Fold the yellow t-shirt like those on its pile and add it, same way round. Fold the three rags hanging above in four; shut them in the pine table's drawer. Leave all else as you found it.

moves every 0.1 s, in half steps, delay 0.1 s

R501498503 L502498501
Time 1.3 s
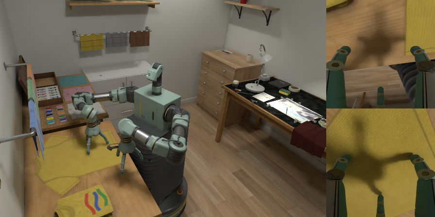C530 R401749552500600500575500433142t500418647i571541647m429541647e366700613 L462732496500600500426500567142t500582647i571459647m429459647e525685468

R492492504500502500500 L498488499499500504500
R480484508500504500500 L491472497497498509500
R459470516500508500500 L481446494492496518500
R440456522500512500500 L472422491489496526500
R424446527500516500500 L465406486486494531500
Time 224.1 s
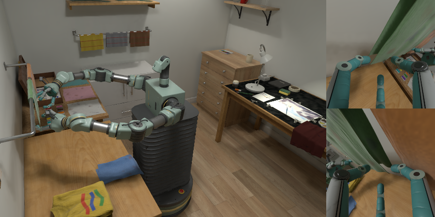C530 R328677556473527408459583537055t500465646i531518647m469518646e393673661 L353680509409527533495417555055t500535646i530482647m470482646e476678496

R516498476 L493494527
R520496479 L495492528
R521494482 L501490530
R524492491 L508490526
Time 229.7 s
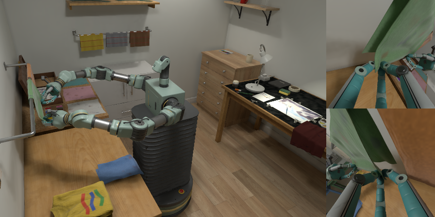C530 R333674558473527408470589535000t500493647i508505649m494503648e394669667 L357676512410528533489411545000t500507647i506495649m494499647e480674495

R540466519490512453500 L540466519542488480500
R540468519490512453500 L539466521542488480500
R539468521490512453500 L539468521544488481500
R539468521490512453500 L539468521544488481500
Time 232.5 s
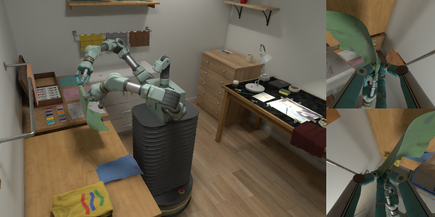C530 R384657583485561422599507487000t500493647i508505649m494503648e424626693 L407657538428561534453493412000t500507647i504494649m494500647e517631499

R554532526509526459500e505500516 L556530527527474469500
R548530522507522465500e502504513 L549528523524478472500e517496499
R538524519507518473500e499504510 L539526517520484477500e508504494
R525516513504510482500e499506504 L524516510e501510492
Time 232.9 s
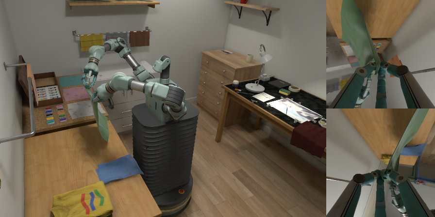C530 R392662587488567427596488474000t500493647i508505649m493503648e425626696 L415662541434567534464512407000t500507647i504493649m494500647e521630500

R515508507503506491500e496504499 L513508506506494494500e497506497
Re497502497
hold
hold
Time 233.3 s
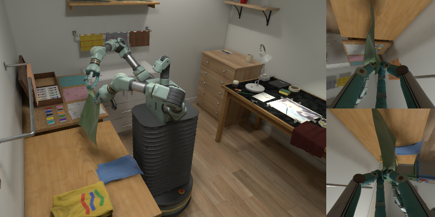C530 R393663588489568428595484471000t500493647i508505649m493503648e425626696 L416663542435568534467515407000t500507647i504493649m494500647e521630500

hold
R502498501
hold
hold
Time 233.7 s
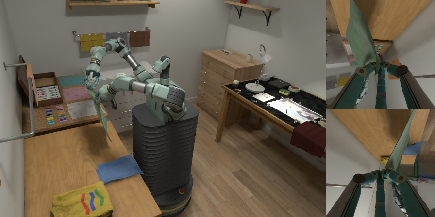C530 R393663588489568428595485472000t500493647i508505649m493503648e425626696 L416663542435568534467515407000t500507647i504493649m494500647e521630500

hold
hold
hold
hold
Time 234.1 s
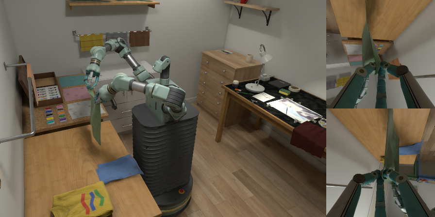C530 R393663588489568428595485472000t500493647i508505649m493503648e425626696 L416663542435568534467515407000t500507647i504493649m494500647e521630499

hold
hold
hold
hold
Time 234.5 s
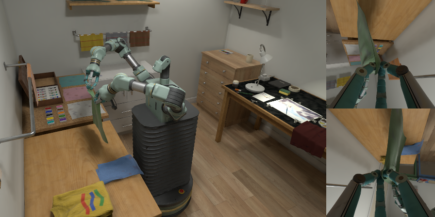C530 R393663588489568428595485472000t500493647i508505649m493503648e425626696 L416663542435568534467515407000t500507647i504493649m494500647e521630499

hold
hold
hold
hold
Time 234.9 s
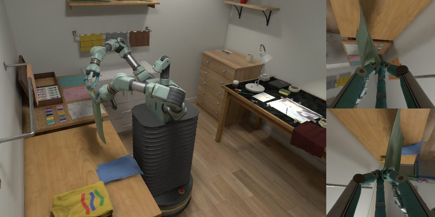C530 R393663588489568428595485472000t500493647i508505649m493503648e425626696 L416663542435568534467515407000t500507647i504493649m494500647e521630500

hold
hold
hold
hold
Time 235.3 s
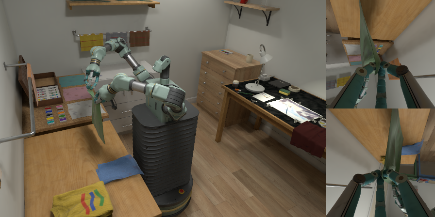C530 R393663588489568428595485472000t500493647i508505649m493503648e425626696 L416663542435568534467515407000t500507647i504493649m494500647e521630500

hold
hold
hold
hold
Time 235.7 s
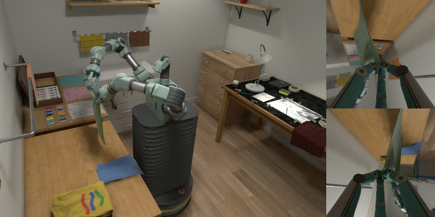C530 R393663588489568428595485472000t500493647i508505649m493503648e425626696 L416663542435568534467515407000t500507647i504493649m494500647e521630500

hold
hold
hold
hold
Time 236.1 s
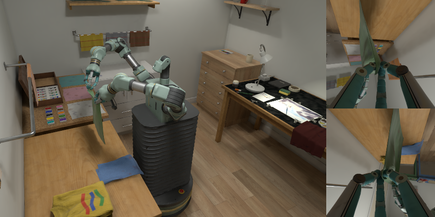C530 R393663588489568428595485472000t500493647i508505649m493503648e425626696 L416663542435568534467515407000t500507647i504493649m494500647e521630500

hold
hold
hold
hold
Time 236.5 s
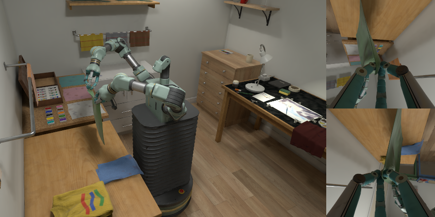C530 R393663588489568428595485472000t500493647i508505649m493503648e425626696 L416663542435568534467515407000t500507647i504493649m494500647e521630500

hold
hold
hold
hold
